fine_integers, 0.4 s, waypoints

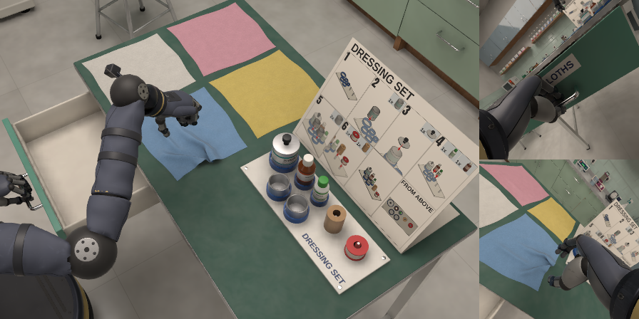R 650 -205 971, 0 0 -100, 100 5 0, 50, tips 16 15 125, 24 80 126, 6 79 125, -10 40 66, -21 39 59. L 283 38 704, 55 -4 -84, -83 8 -55, 0, tips 16 -38 124, 24 -51 125, 4 -51 125, -12 -54 121, -28 -52 109. Base. Camera 303 -891 1895, 35 46 -82, 79 -61 0
65031,-20502,97147,-21624,-22768,42,4984,1556,1466,12464,2402,7993,12560,616,7906,12521,-965,4029,6552,-2135,3945,5903,28288,3769,70394,-18110,19810,-5863,0,1567,-3802,12389,2406,-5093,12509,371,-5098,12487,-1217,-5389,12108,-2793,-5168,10872,0,0,0

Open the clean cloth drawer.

64970,-20601,97159,-21626,-22770,25,4952,1549,1536,12463,2406,8068,12558,602,7918,12576,-970,4022,6540,-2116,3947,5908,26008,3772,70594,-18165,19815,-5912,0,2017,-6702,10992,1965,-3641,11800,445,-4632,12244,-1166,-5052,11997,-2695,-4969,10872,-30,0,-14
